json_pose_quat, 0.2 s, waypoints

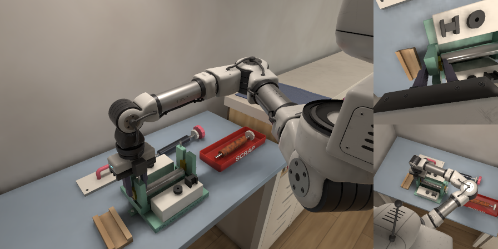R 622 158 85, 0 0 -100, -1 -100 0, 35. Base. Camera 182 360 555, 65 -57 -50, -66 -75 0
{"arm": {"position": [0.622, 0.158, 0.085], "rotation": [0.002, -1.000, 0.005, 0.001], "gripper": 0.035}, "base": [0.000, 0.000, 0.000]}

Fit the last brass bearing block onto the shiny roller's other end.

{"arm": {"position": [0.622, 0.158, 0.084], "rotation": [0.000, -1.000, 0.006, -0.001], "gripper": 0.042}, "base": [-0.001, 0.000, 0.000]}
